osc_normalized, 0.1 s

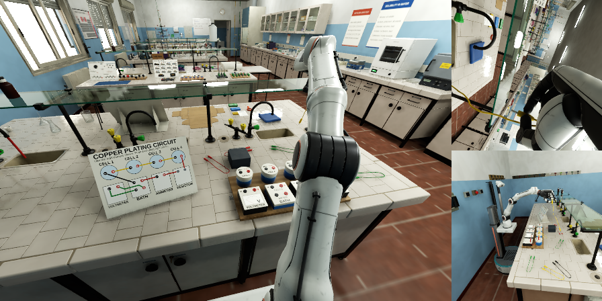R 795 -444 1432, 33 -87 -36, 94 34 3, 0, tips 25 52 155, 26 78 157, 9 64 90, -14 61 81, -31 59 73. Base. Camera 28 139 1599, 80 -15 -59, -18 -98 0

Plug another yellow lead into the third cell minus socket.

[0.069, 0.080, -0.043, 0.002, 0.002, 0.066, 1.00, 0.000, 0.000, 0.000, 0.000, 0.000, 0.000, 0.000, 0.000, 0.000, 0.000, 0.000, 0.000, 0.000, 0.000, 0.000, 0.000, 0.000, 0.000]
